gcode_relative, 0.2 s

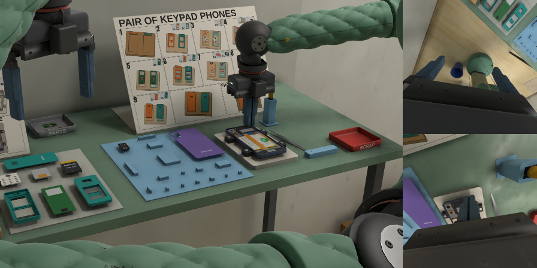R 657 -328 38, -1 -1 -100, -40 -92 1, 2. L 550 327 302, 0 0 -100, 0 -100 0, 110. Camera -111 798 604, 58 -71 -41, -77 -64 3

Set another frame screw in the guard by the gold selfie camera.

T1 G91 G1 X-0.4 Y-0.8 Z-0.2 A0.0 B-0.2 C-8.6 S6.0
T2 G91 G1 X0.0 Y0.1 Z0.0
